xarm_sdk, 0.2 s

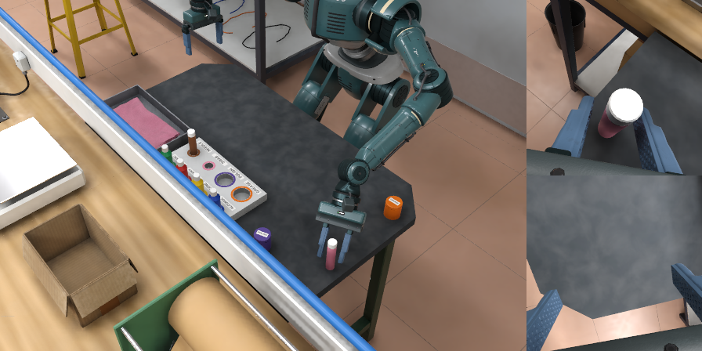R 411 -235 165, 8 9 -99, 100 0 8, 110. L 634 562 52, 62 33 -71, 46 -89 0, 41. Base. Camera 1327 1142 1212, -45 -54 -71, -76 65 -1
right.set_servo_cartesian([410.9, -234.9, 164.7, 175.3, -5.0, 90.6])
right.set_gripper_position(850)
left.set_servo_cartesian([634.4, 562.5, 51.8, 179.8, -44.8, 27.8])
left.set_gripper_position(319)
base.move(0.0, 0.0, 0.0)

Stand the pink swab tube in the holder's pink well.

left.set_servo_cartesian([634.3, 562.4, 51.9, 179.8, -44.8, 27.8])
left.set_gripper_position(295)
base.move(0.0, -0.3, 0.0)
